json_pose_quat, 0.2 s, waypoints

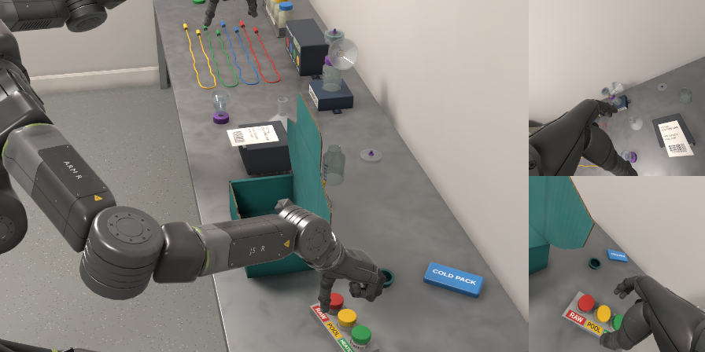R 461 -537 91, 0 0 -100, 99 -13 0, 72, tips 15 3 125, 24 90 126, 6 90 126, -10 40 62, -21 40 55. L 602 129 355, 0 0 -100, -100 0 0, 96, tips 15 12 123, 24 -105 124, 6 -106 125, -10 -40 66, -21 -39 60. Base. Camera -165 -1276 1009, 43 70 -57, 85 -52 0
{"right": {"position": [0.461, -0.537, 0.091], "rotation": [0.000, -0.751, -0.661, 0.002], "gripper": 0.072, "thumb": [0.015, 0.003, 0.125], "index": [0.024, 0.090, 0.126], "middle": [0.006, 0.090, 0.126], "ring": [-0.010, 0.040, 0.062], "little": [-0.021, 0.040, 0.055]}, "left": {"position": [0.602, 0.129, 0.355], "rotation": [0.001, 0.708, -0.706, 0.000], "gripper": 0.096, "thumb": [0.015, 0.012, 0.123], "index": [0.024, -0.105, 0.124], "middle": [0.006, -0.106, 0.125], "ring": [-0.010, -0.040, 0.066], "little": [-0.021, -0.039, 0.060]}, "base": [0.000, 0.000, 0.000]}

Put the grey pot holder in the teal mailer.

{"right": {"position": [0.459, -0.537, 0.091], "rotation": [0.002, -0.742, -0.670, 0.000], "gripper": 0.082, "thumb": [0.015, -0.002, 0.125], "index": [0.024, 0.094, 0.126], "middle": [0.006, 0.094, 0.126], "ring": [-0.010, 0.040, 0.066], "little": [-0.021, 0.038, 0.058]}, "left": {"position": [0.603, 0.129, 0.355], "index": [0.024, -0.106, 0.124], "middle": [0.005, -0.106, 0.125], "ring": [-0.010, -0.040, 0.067]}}
